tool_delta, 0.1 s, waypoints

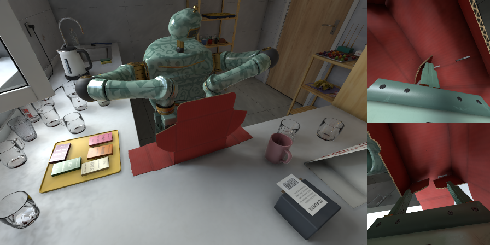R -69 479 537, -1 100 -1, 36 0 -93, 89. L 129 513 585, 2 88 -48, 44 42 79, 0. Base. Camera 1369, 0 61 79, 100 1 0

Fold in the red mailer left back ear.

R498501512501501500501 L499537449484518519500 B500500500
